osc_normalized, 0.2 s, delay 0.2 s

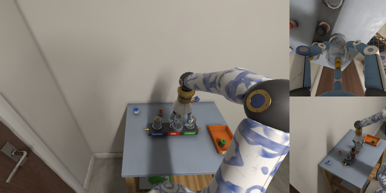R 483 -41 177, 0 1 -100, -100 7 0, 44, tips 0 -29 146, 27 15 146, -25 15 146. Base. Camera 24 148 749, 76 -2 -65, -3 -100 0

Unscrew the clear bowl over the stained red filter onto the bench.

[-0.093, 0.000, -0.237, -0.002, 0.004, -0.164, 0.60, 0.000, 0.000, 0.000, 0.000, 0.000, 0.000, 0.000, 0.000, 0.000, 0.000, 0.000, 0.000]
